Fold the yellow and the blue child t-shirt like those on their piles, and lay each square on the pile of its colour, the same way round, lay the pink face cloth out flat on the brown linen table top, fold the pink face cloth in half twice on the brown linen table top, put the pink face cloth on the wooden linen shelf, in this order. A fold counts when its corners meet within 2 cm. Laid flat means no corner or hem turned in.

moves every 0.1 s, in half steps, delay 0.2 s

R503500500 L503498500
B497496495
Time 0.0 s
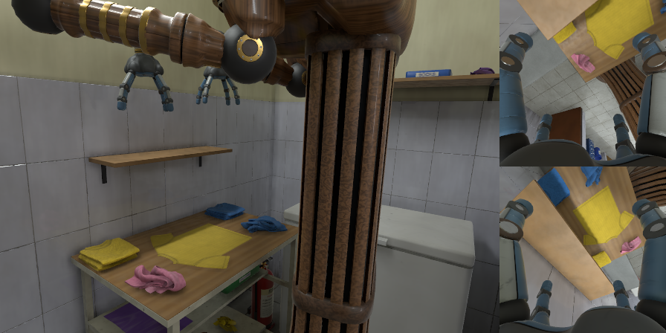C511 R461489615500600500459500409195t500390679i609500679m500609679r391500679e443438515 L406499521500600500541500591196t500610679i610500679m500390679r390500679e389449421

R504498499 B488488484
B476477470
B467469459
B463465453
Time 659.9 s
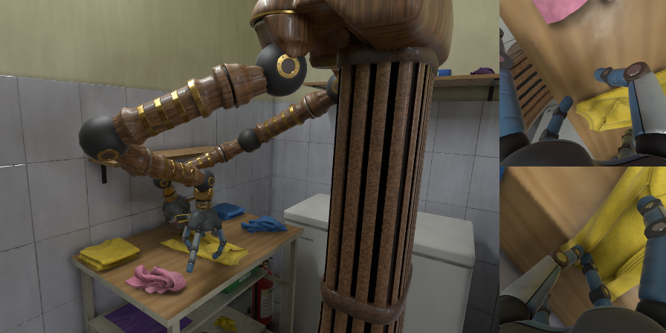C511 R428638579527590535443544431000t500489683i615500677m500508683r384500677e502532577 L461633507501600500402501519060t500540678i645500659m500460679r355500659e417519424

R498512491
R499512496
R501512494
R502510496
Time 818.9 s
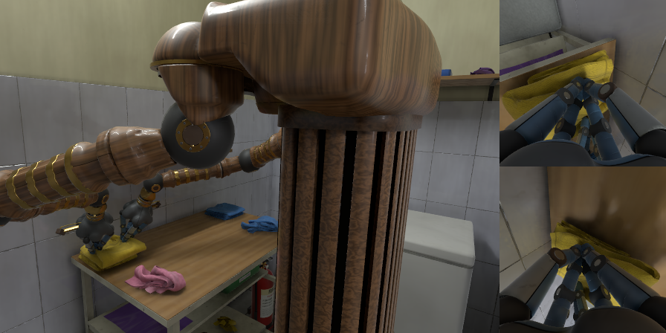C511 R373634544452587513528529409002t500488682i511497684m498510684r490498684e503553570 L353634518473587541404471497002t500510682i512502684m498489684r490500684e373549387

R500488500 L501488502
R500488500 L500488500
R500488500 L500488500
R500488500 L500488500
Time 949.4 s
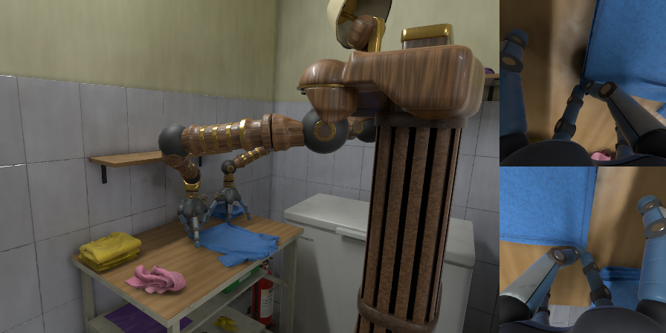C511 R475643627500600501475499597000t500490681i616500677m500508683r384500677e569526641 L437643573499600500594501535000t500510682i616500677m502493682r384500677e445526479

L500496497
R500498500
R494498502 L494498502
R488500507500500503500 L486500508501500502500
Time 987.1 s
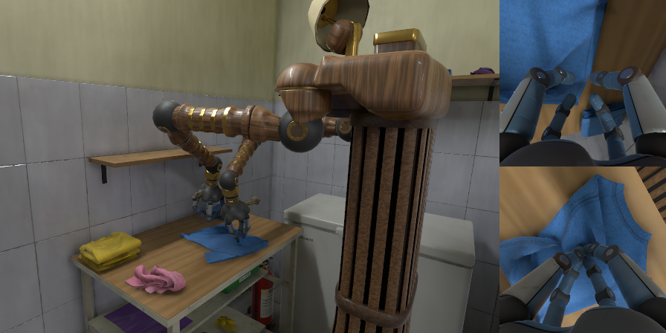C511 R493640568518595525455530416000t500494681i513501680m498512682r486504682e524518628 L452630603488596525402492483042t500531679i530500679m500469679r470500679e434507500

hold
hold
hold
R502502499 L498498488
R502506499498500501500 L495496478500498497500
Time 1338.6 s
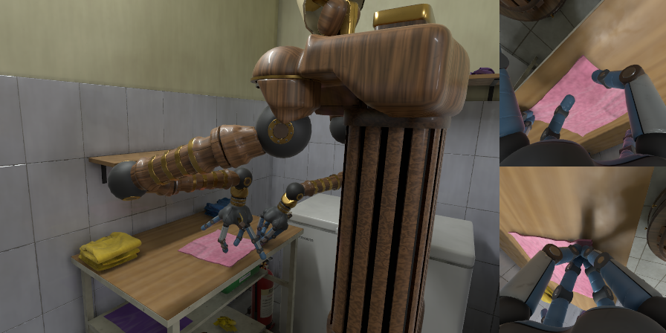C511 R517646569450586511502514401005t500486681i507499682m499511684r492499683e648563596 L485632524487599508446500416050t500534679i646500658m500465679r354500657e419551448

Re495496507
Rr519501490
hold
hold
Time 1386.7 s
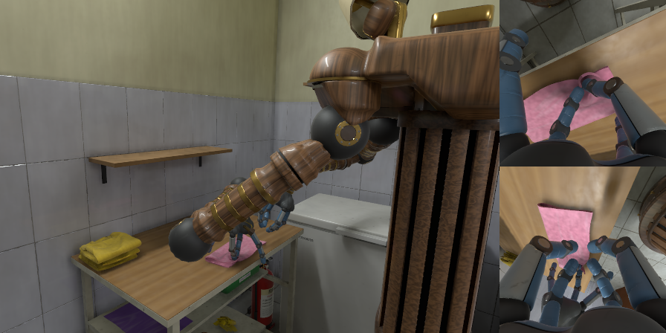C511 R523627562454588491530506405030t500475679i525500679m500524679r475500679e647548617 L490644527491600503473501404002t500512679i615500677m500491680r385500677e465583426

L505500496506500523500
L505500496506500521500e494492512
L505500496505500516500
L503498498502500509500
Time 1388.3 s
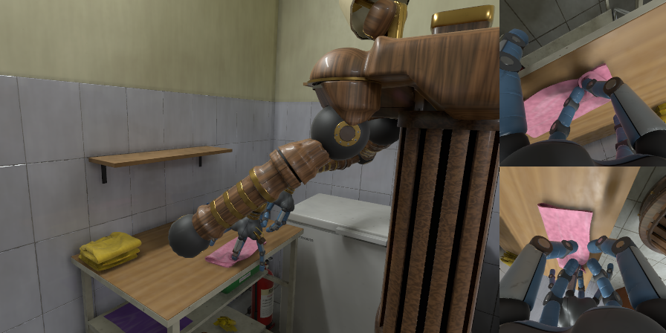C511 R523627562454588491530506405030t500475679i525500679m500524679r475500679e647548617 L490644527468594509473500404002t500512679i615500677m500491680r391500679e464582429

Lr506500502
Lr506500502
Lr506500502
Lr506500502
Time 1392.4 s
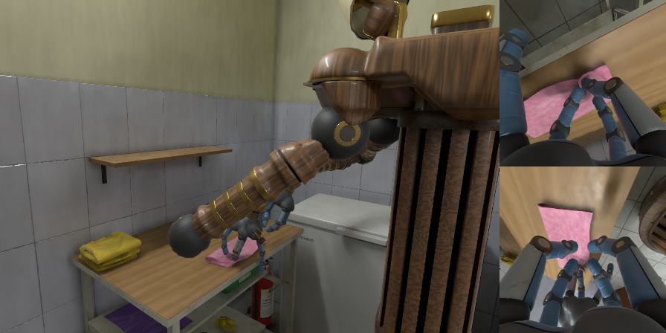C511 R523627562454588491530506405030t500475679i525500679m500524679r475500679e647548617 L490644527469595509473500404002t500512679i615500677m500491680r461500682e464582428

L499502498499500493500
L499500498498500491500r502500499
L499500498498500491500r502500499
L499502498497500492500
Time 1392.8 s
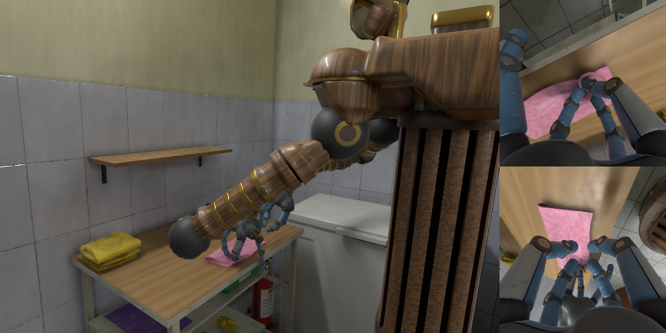C511 R523627562454588491530506405030t500475679i525500679m500524679r475500679e647548617 L490644527474596508473500404002t500512679i615500677m500491680r466500680e464582427

L499502498497500492500
L499500498499500493500
L499500498499500493500
L500502497498500494500
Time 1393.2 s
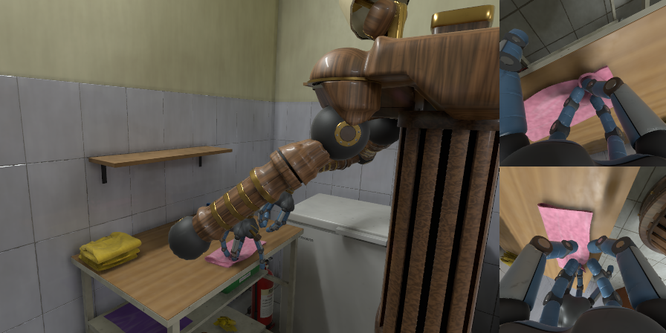C511 R523627562454588491530506405030t500475679i525500679m500524679r475500679e647548617 L490645527480598506473500404002t500512679i615500677m500491680r467500679e464583427

L499502498498500494500
L499500498499500496500
L499500498499500496500
hold
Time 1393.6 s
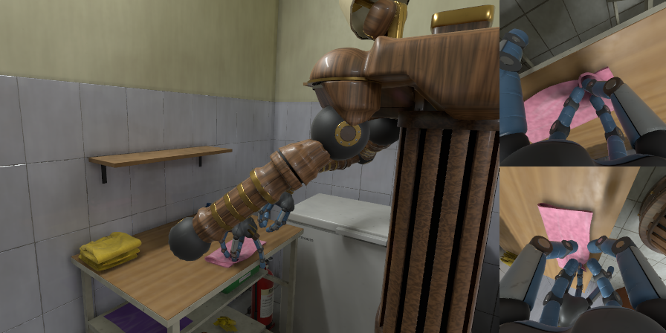C511 R523627562454588491530506405030t500475679i525500679m500524679r475500679e647548617 L489645527484599504473500404002t500512679i615500677m500491680r467500679e465583427

L500500497
hold
hold
hold
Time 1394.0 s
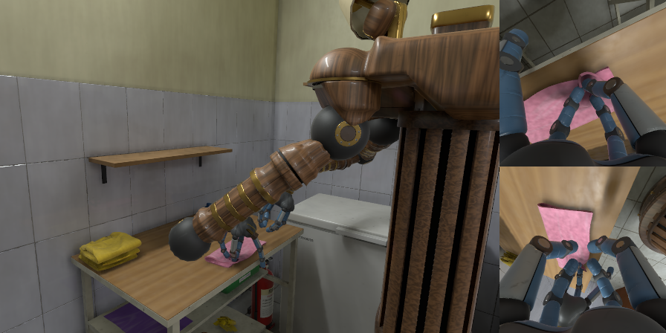C511 R523627562454588491530506405030t500475679i525500679m500524679r475500679e647548617 L490646527486599504473500404002t500512679i615500677m500491680r467500679e465583426

L500502497
L500504497
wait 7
L499502498499500496500
L499500498498500491500
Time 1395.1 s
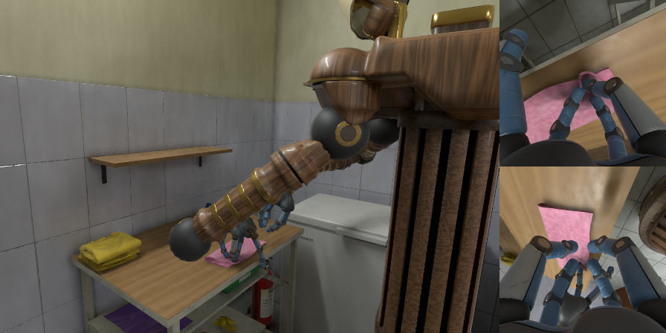C511 R523627562454588491530506405030t500475679i525500679m500524679r475500679e647548617 L490646527486599504473500404002t500512679i615500677m500491680r467500679e465583426

L498500497498500488500
L498502497497500487500
L499502498496500488500
L499500498497500490500
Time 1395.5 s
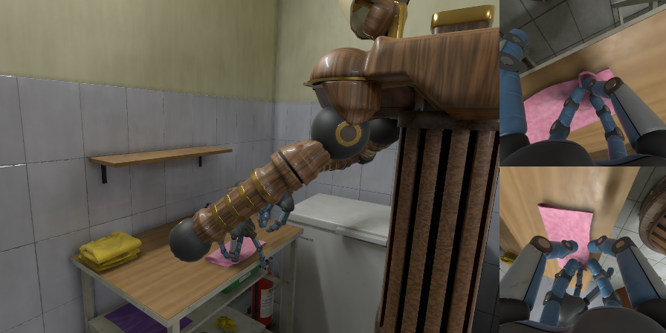C511 R523627562454588491530506405030t500475679i525500679m500524679r475500679e647548617 L489646527492600503473501404002t500512679i615500677m500491680r467500679e465583426

hold
hold
hold
Lr498500500
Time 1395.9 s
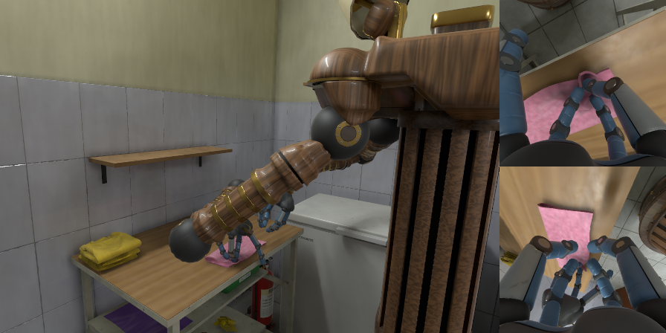C511 R523627562454588491530506405030t500475679i525500679m500524679r475500679e647548617 L489646527498600501473500404002t500512679i615500677m500491680r467500679e465584426

hold
Lr494500502
hold
Lr494500502
Lr494500502
L500502497r494500502
Lr494500502
Lr494500502
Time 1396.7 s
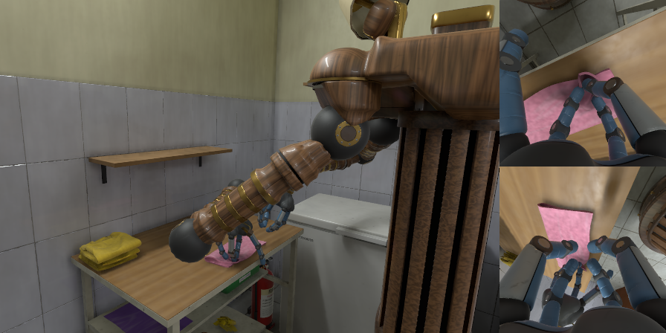C511 R523627562454588491530506405030t500475679i525500679m500524679r475500679e647548617 L489646527498600501473500404002t500512679i615500677m500491680r460500682e465584426

hold
Lr494500502
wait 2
L502502496501500504500r494500501
L502504496502500509500
L502504496502500509500
Lr494500501
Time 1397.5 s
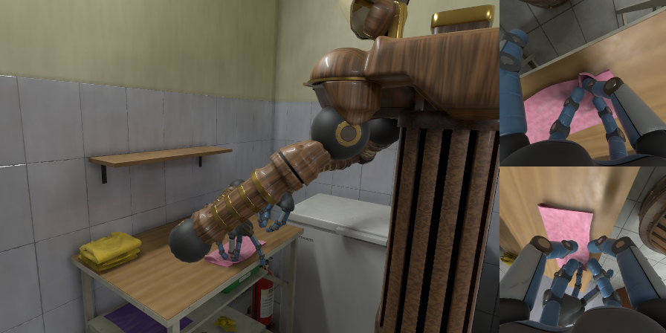C511 R523627562454588491530506405030t500475679i525500679m500524679r475500679e647548617 L489646527495600502473500404002t500512679i615500677m500491680r458500682e465584426

Lr494500501
Lr494500501
Lr494500501
L499502496499500498500r494500501
Lr494500501
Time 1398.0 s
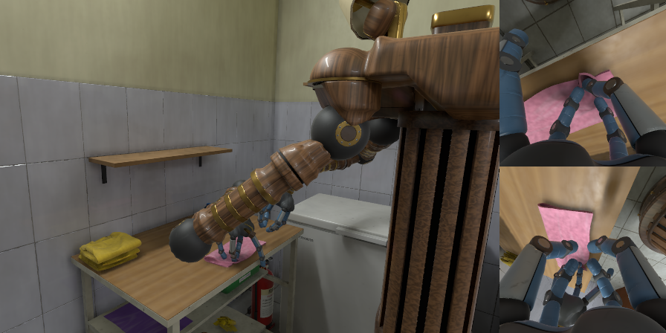C511 R523627562454588491530506405030t500475679i525500679m500524679r475500679e647548617 L489646527493600502473500404002t500512679i615500677m500491680r454500683e465584426

Lr494500501
Lr494500501
hold
Lr494500501
L500504497501498504500
L500504497503498510500r494500501
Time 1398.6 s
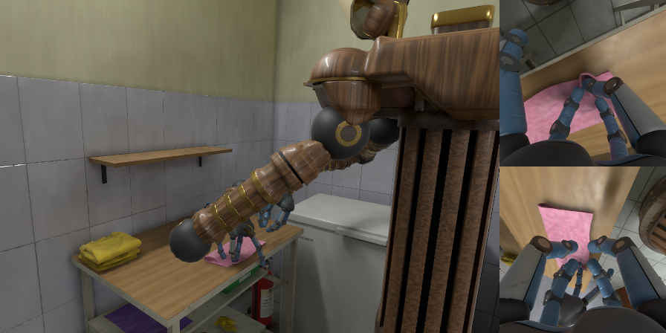C511 R523627562454588491530506405030t500475679i525500679m500524679r475500679e647548617 L489646527493600502473500404002t500512679i615500677m500491680r452500683e465584426

L500502497503500510500r494500501
L500502497502500506500r494500501
Lr494500501
Lr494500501
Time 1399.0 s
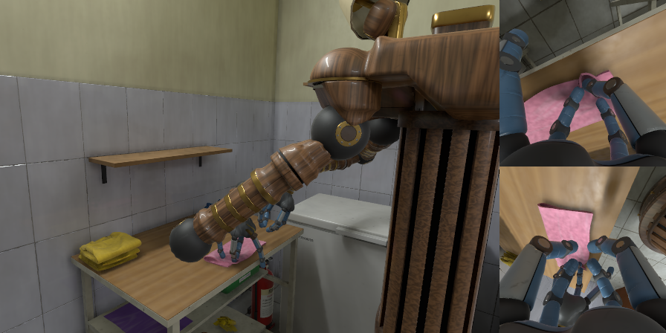C511 R523627562454588491530506405030t500475679i525500679m500524679r475500679e647548617 L490646527487599504473500404002t500512679i615500677m500491680r448500684e465584426

Lr494500501
Lr494500501
Lr494500501
Lr494500501
Lr494500500
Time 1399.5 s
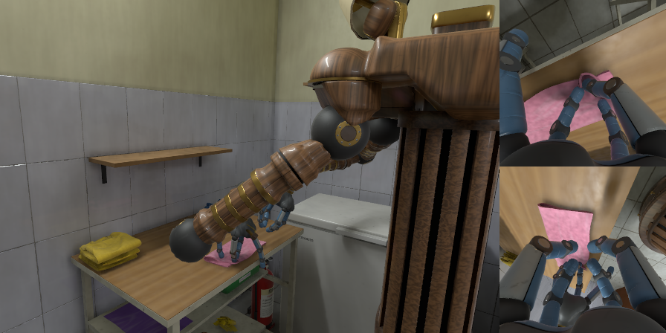C511 R523627562454588491530506405030t500475679i525500679m500524679r475500679e647548617 L490646527487599504473500404002t500512679i615500677m500491680r441500685e465584426

Lr494500500
Lr494500500
L499502498499500498500r494500500
Lr494500500
L498502497500500497500r494500500
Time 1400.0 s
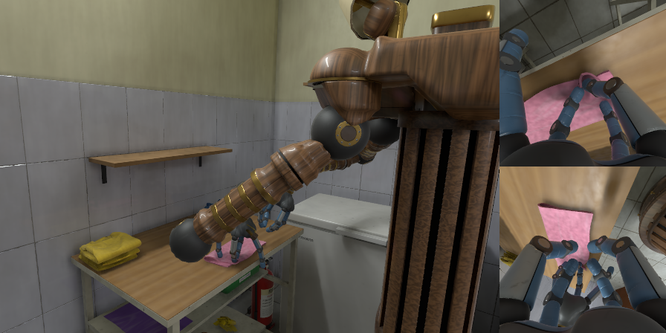C511 R523627562454588491530506405030t500475679i525500679m500524679r475500679e647548617 L490646527487599504473500404002t500512679i615500677m500491680r435500685e465584426

L498502497500500497500r494500500
Lr494500500
L499502498499498498500r494500500
Lr494500500
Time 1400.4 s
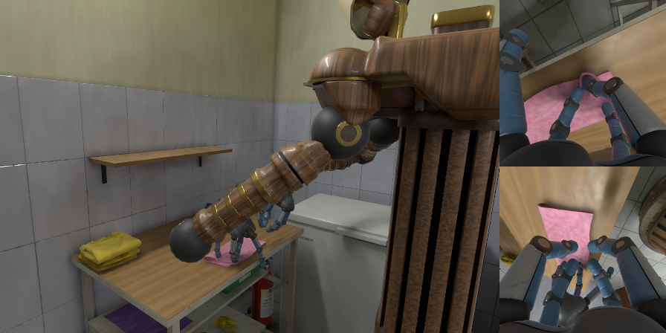C511 R523627562454588491530506405030t500475679i525500679m500524679r475500679e647548617 L489646527489599503473500404002t500512679i615500677m500491680r429500685e465584426

L499502498499500498500r494500500
Lr494500500
L500502497500500497500r494500499
Lr494500499
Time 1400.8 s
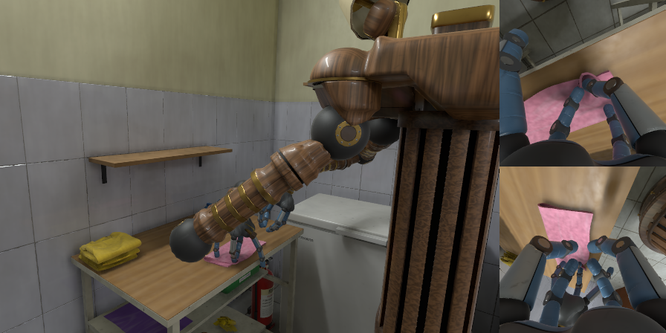C511 R523627562454588491530506405030t500475679i525500679m500524679r475500679e647548617 L489646527490600502474500404002t500512679i615500677m500491680r422500685e465584426

L498502497499500498500r494500499
L499502498499500498500r494500499
Lr494500499
L500502497500500497500r494500499
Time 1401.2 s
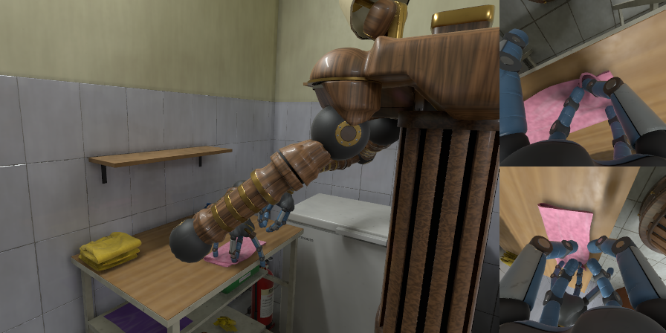C511 R523627562454588491530506405030t500475679i525500679m500524679r475500679e647548617 L489646527492600502473500404002t500512679i615500677m500491680r416500684e465584426

Lr494500499
Lr494500499
Lr494500499
Lr494500499
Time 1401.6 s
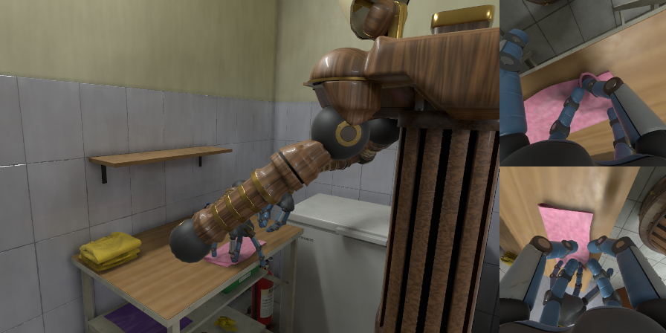C511 R523627562454588491530506405030t500475679i525500679m500524679r475500679e647548617 L489646527493600502473500404002t500512679i615500677m500491680r410500683e465584426

Lr494500499
Lr494500498
Lr494500498
Lr494500498
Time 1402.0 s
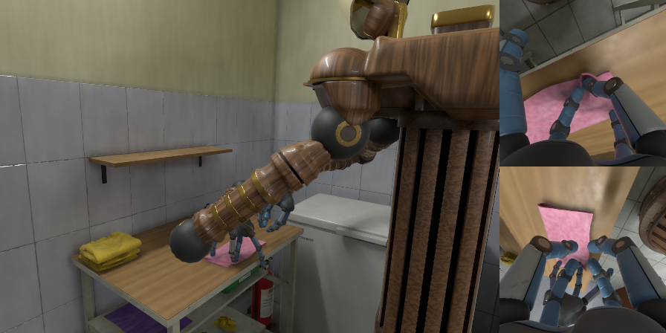C511 R523627562454588491530506405030t500475679i525500679m500524679r475500679e647548617 L489646527493600502473500404002t500512679i615500677m500491680r403500682e465584426

L500502497499500498500r494500498
Lr494500498
L500502497499500496500r494500498
Lr494500498
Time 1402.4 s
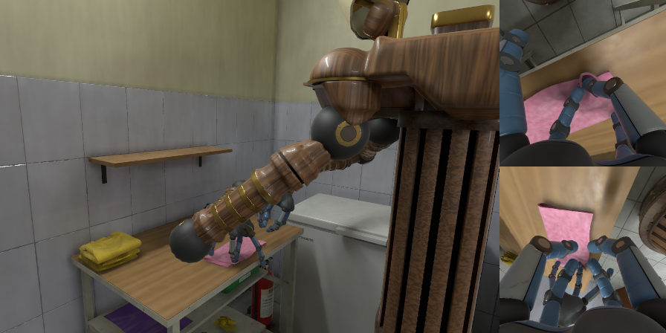C511 R523627562454588491530506405030t500475679i525500679m500524679r475500679e647548617 L489646527494600501473500404002t500512679i615500677m500491680r396500680e465584426

L499502496500500497500r494500498
L500502497500500497500r494500498
L500502497r494500498
L500502497498500497500r494500498
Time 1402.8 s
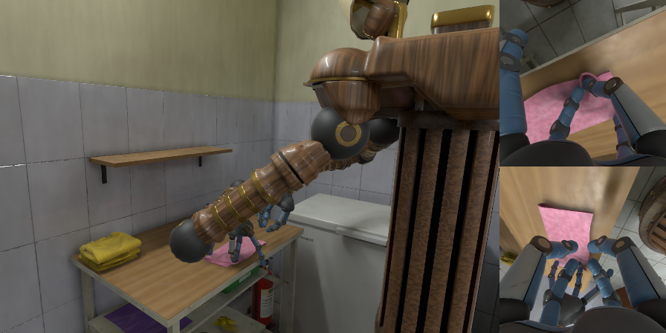C511 R523627562454588491530506405030t500475679i525500679m500524679r475500679e647548617 L489646527496600501473500404002t500512679i615500677m500491680r389500678e465584426

Lr495500498
Lr496500498
L500502497500500497500
L500502497499500496500
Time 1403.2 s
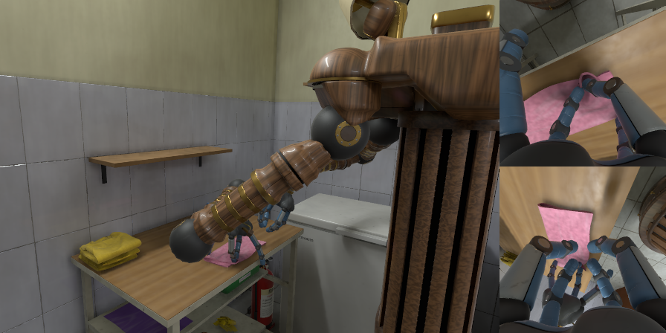C511 R523627562454588491530506405030t500475679i525500679m500524679r475500679e647548617 L489646527498600500473500404002t500512679i615500677m500491680r383500675e465584426

hold
hold
L500502497500500497500
L500502497499500496500
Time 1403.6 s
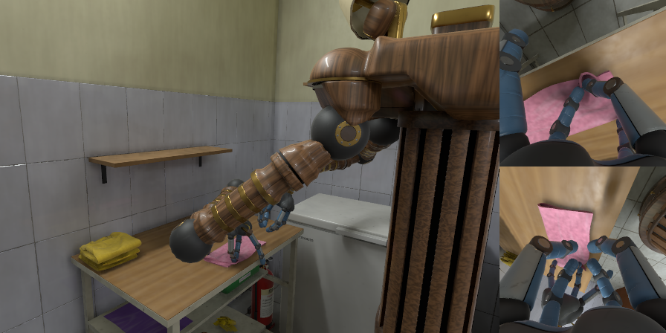C511 R523627562454588491530506405030t500475679i525500679m500524679r475500679e647548617 L489646527499600500473500404002t500512679i615500677m500491680r381500674e465584426

hold
hold
L501502494501508504500t500501500i530500481m500497499r474500484
L499502493502518509500t500507500m500490498
